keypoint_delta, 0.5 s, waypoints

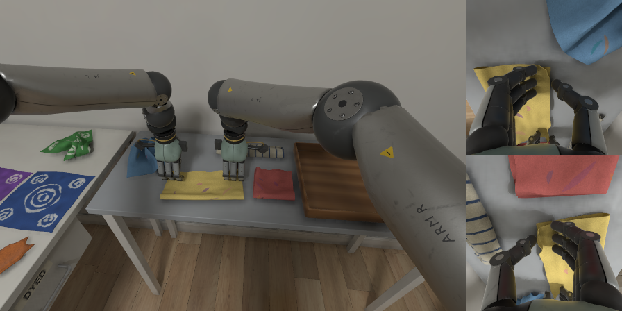R 6 523 525, 1 99 10, -9 10 -99, 24, tips 0 -22 145, 23 19 147, 0 20 147, -23 20 147. L -186 524 527, 0 99 11, 9 -11 99, 24, tips 0 22 145, 23 -20 147, 0 -20 146, -23 -20 147. Base. Camera 551, 0 66 76, 100 0 0

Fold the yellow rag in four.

R501491517500497510500501510t500500500i500500500m500501499r500500500 L502491515500494516499500508t500501500i500500500m500499500r500500500 B500500500
